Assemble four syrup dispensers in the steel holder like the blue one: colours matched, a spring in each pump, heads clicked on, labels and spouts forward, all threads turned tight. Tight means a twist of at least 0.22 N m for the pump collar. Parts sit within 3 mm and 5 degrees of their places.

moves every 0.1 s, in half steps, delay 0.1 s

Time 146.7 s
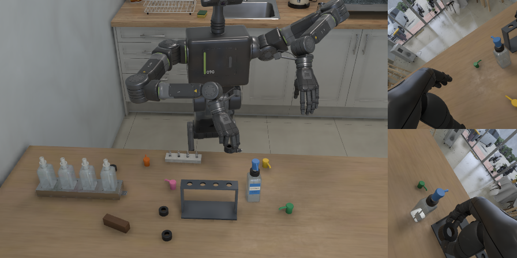C535 R526732549499600494547495412029t515521625i524565626m506566626r490543556l478542551e442694596 L600708584500600500493500600096t515512623i521394624m504394625r487393622l472396602e648646669

R370500498498524501500t501518496i499491497m500492497e410498545
R372498500496522501500t501514497i499493498m500493498e413498553
R372492498496522501500
R373492497497522503500
R372500498497524503500
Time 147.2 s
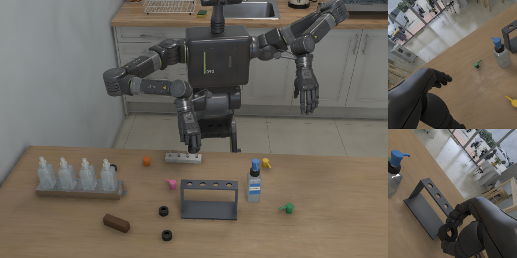C535 R492732547497600491528492404030t515521624i524566625m506566626r490543556l478542551e417693610 L600708584500600500493500600096t515512623i521394624m504394625r487393622l472396602e648646669

R372496498497522503500
R372496498497522503500
R372494498497524503500e449492565
R373496497497524503500e454490566
R373496497497522503500
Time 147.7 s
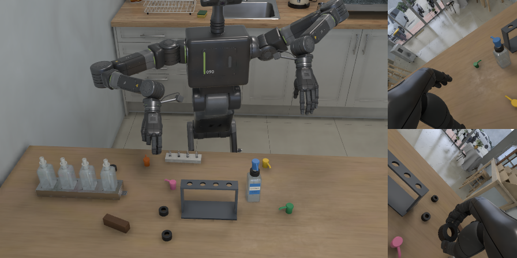C535 R457731546492599489507489401030t515521624i524566626m506566626r490543556l478542551e401693627 L600708584500600500493500600096t515512623i521394624m504394625r487393622l472396602e648647669

R375494496497522503500
R375496496497524503500
R377496496497524503500
R390498497497520503500
R412502498497516503500t502515497m500493497
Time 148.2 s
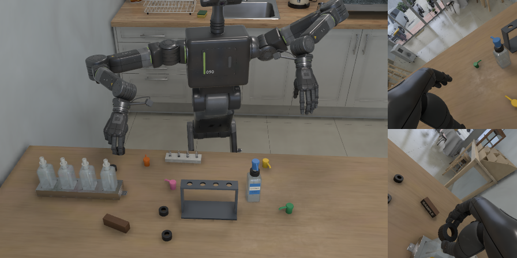C535 R423731545487599489486487402030t515521624i524566626m506566626r490543556l478542551e393693642 L600708584500600500493500600096t515512623i521394624m504394625r487393622l472396602e648647669

R435512498499512503500t502516497i499492498m500492497
R463524498498506501500
R483524500498504501500
R496512501
hold
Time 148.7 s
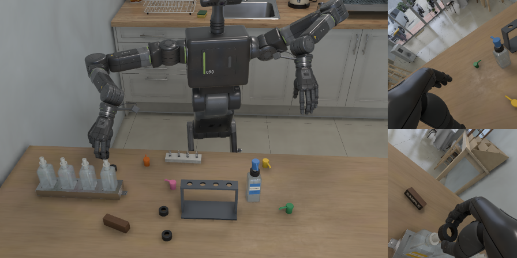C535 R411735545486598488479485403030t515521625i525565626m506566626r490543556l478542551e391694647 L600708584500600500493500600096t515512623i521394624m504394625r487393622l472396602e648647669

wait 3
R502498499
R504498499
hold
hold
R503498501
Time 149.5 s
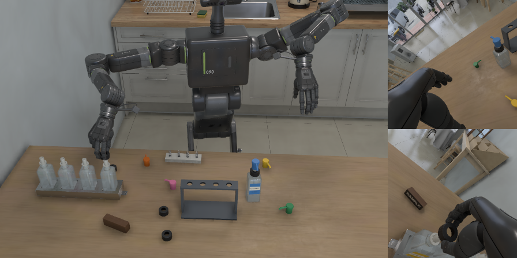C535 R411735545485598488479485403030t515521625i525565626m506566626r490543556l478542551e391694647 L600708584500600500493500600096t515512623i521394624m504394625r487393622l472396602e648647669

hold
R503502501
R501514502
R499524503503500501500
R499528503
R500526500
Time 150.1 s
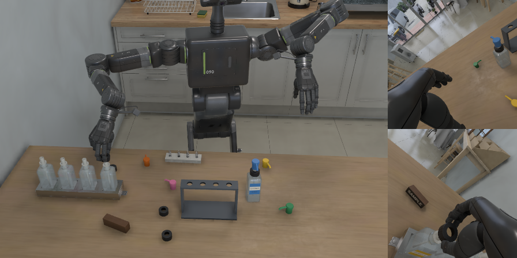C535 R411739545485598489479486403030t515521625i525565626m506566626r490543556l478542551e391694647 L600708584500600500493500600096t515512623i521394624m504394625r487393622l472396602e648647669

R500518500
R500508500
R499502498
R497502497501498497500
R494502496512488487500
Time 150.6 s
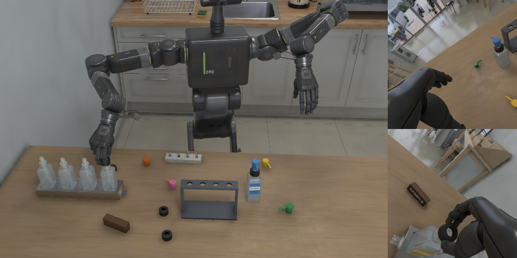C535 R411743545485598489479486403030t515521625i525565626m506566626r490543556l478542551e391695647 L600708584500600500493500600096t515512623i521394624m504394625r487393622l472396602e648647669

R497504497522474479500
R504502499519452482500t503517496
R507504502511432490500t503519496i498491498m500491497e502496493
R505502502504418494500t503520495i498490497
R504500501501414497500
